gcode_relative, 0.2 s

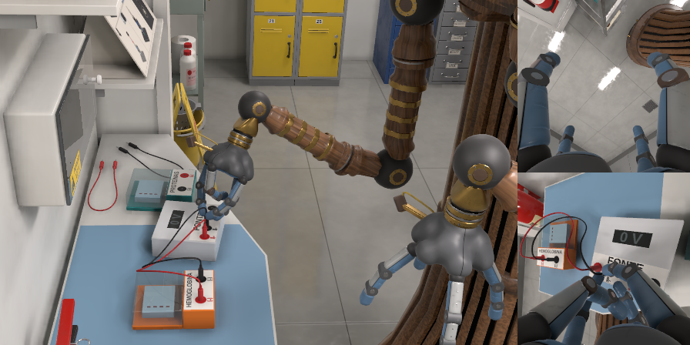R 598 -201 108, 49 28 -83, -71 -42 -56, 0, tips 0 34 121, 11 -2 178, 0 41 179, -10 -2 178. L 372 455 317, 9 -5 -99, -31 -95 2, 195, tips 0 110 179, 110 0 179, 0 -110 179, -110 0 179. Base. Camera 948 1250 1127, -27 -81 -52, -96 29 3

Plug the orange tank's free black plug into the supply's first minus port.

T1 G91 G1 X-0.2 Y0.1 Z-3.5 A-3.3 B5.6 C0.0 S0.0
T2 G91 G1 X0.4 Y-0.2 Z0.0
